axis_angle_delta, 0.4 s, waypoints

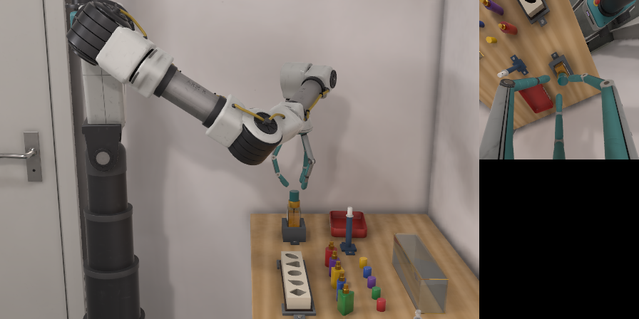R 507 82 161, 4 3 -100, -39 92 1, 45, tips 0 -29 200, 25 14 200, -25 14 199. Base. Camera 154 -1586 684, 11 96 -26, 99 -12 0

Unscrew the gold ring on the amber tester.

position: -0.7 0.8 -4.5; rotation: -0.04 0.10 -0.99 28.9; thumb: 0.0 -0.1 -0.1; index: 0.0 0.0 0.0; middle: 0.0 0.0 0.0
base: 0.0 0.0 0.0
